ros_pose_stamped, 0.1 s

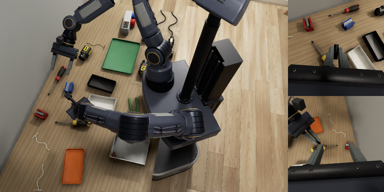R 548 -243 324, 51 60 -62, 83 -53 17, 64. L 534 -116 180, 26 -61 -74, -89 -44 5, 11. Base. Camera 415 501 1290, -18 -44 -88, -95 32 4
right_pose: {position: {x: 0.5476, y: -0.2427, z: 0.3240}, orientation: {x: -0.772, y: -0.462, z: -0.414, w: 0.139}}
right_gripper: {position: 0.0638}
left_pose: {position: {x: 0.5345, y: -0.1162, z: 0.1799}, orientation: {x: 0.798, y: -0.485, z: 0.291, w: 0.207}}
left_gripper: {position: 0.0108}
base: {forward: 0.0000, left: 0.0000, turn_left: 0.000}

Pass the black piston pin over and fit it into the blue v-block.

right_pose: {position: {x: 0.5595, y: -0.2831, z: 0.3459}, orientation: {x: -0.772, y: -0.462, z: -0.415, w: 0.138}}
left_pose: {position: {x: 0.5350, y: -0.1425, z: 0.1739}, orientation: {x: 0.759, y: -0.540, z: 0.318, w: 0.174}}
left_gripper: {position: 0.0001}
base: {forward: 0.0001, left: 0.0000, turn_left: 0.000}
